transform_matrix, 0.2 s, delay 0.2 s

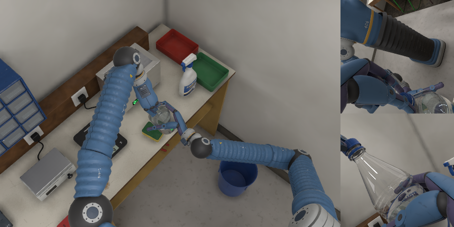R 721 -275 1065, 85 51 -14, 53 -79 30, 82, tips 15 -5 145, 21 97 143, 5 87 143, -11 92 138. L 699 -256 1209, 3 -34 -94, 90 -39 17, 16, tips 16 -17 145, 15 -60 142, 7 -37 67, -9 -35 58. Camera 218 196 2272, 33 -38 -86, -75 -66 1
right matrix: -0.041 0.533 0.845 0.721 0.333 -0.790 0.514 -0.275 0.942 0.302 -0.145 1.065; gripper: 0.082; thumb: 0.015 -0.005 0.145; index: 0.021 0.097 0.143; middle: 0.005 0.087 0.143; ring: -0.011 0.092 0.138
left matrix: 0.427 0.904 0.030 0.699 0.855 -0.393 -0.337 -0.256 -0.293 0.170 -0.941 1.209; gripper: 0.016; thumb: 0.016 -0.017 0.145; index: 0.015 -0.060 0.142; middle: 0.007 -0.037 0.067; ring: -0.009 -0.035 0.058

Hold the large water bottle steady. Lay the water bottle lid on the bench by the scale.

right matrix: -0.035 0.533 0.846 0.720 0.355 -0.785 0.509 -0.275 0.934 0.317 -0.162 1.067; gripper: 0.067; thumb: 0.016 0.022 0.149; index: 0.022 0.079 0.144; middle: 0.005 0.078 0.141; ring: -0.011 0.086 0.138
left matrix: -0.348 0.937 0.021 0.697 0.879 0.334 -0.340 -0.255 -0.326 -0.100 -0.940 1.212; gripper: 0.002; thumb: 0.015 -0.030 0.145; index: 0.016 -0.046 0.137; middle: 0.007 -0.037 0.066; ring: -0.009 -0.036 0.058
